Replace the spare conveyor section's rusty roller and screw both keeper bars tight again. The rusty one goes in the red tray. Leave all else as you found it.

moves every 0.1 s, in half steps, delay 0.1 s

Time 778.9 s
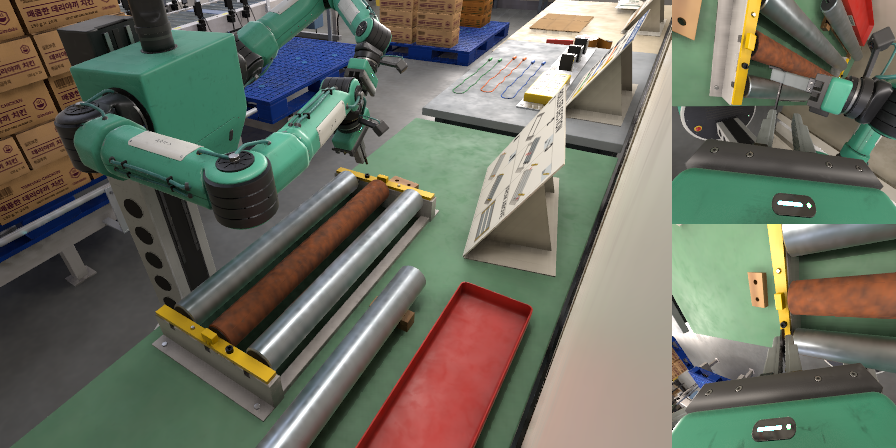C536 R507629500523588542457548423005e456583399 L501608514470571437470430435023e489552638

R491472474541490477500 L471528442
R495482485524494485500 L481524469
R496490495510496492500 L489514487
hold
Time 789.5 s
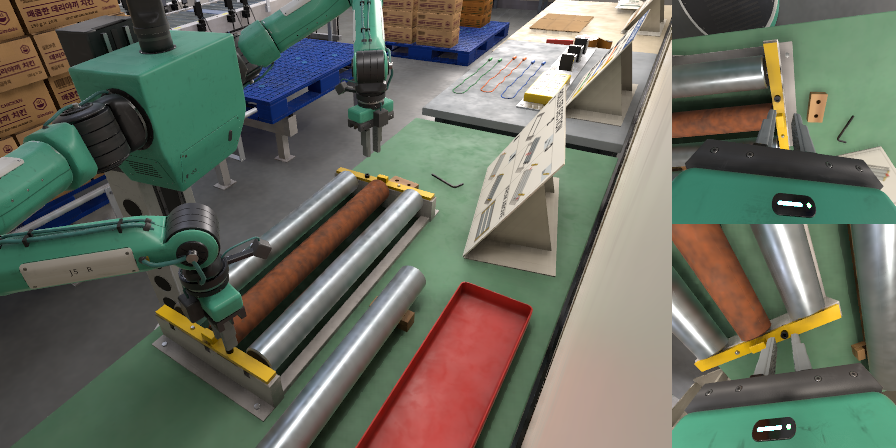C536 R443640372500600500566500425022e352580357 L513630510500600500582500557023e512543598

L489544498498520501500
L494534502
L497516503
hold
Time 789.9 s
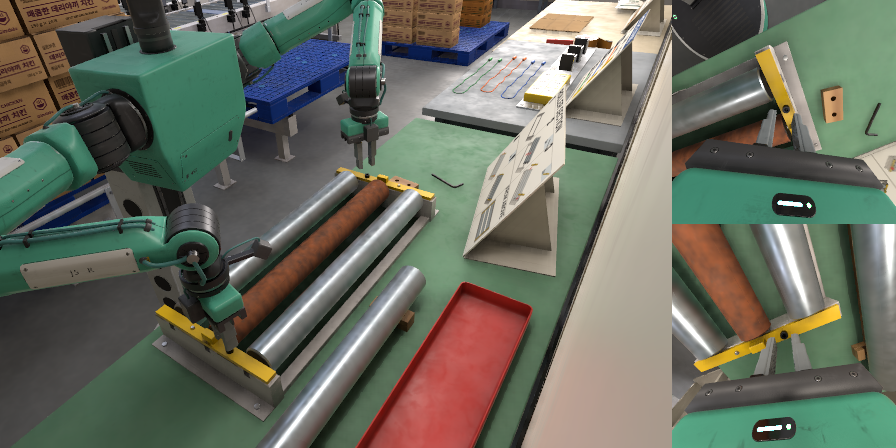C536 R444640372500600500566500425022e352580357 L510639509500600500592500540023e514547595

hold
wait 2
L501500504
L502500506
hold
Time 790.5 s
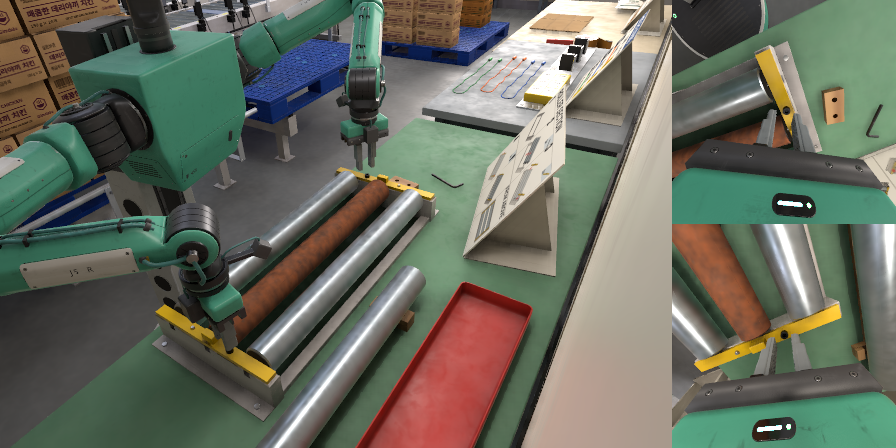C536 R444640372500600500566500425022e352580357 L510639509500600500592500540023e514547595

hold
hold
L501506502502504499500
R498500501 L501514502502508499500
R498512501500502500500 L501522502500508500500
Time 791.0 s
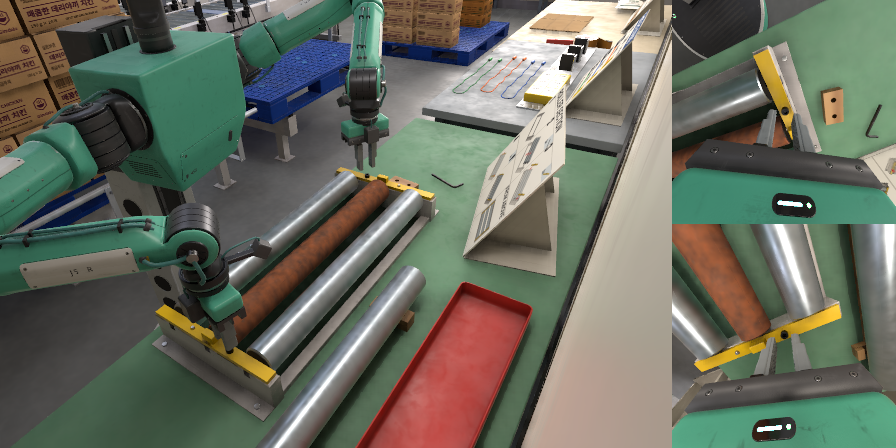C536 R444640372500600500566500425022e352580357 L510640510500600500592500539023e515547595

R498524501500506500500 L501524502500508500500
R500526500 L501524502500506500500
R500524500 L501518502
R499514503 L499510503
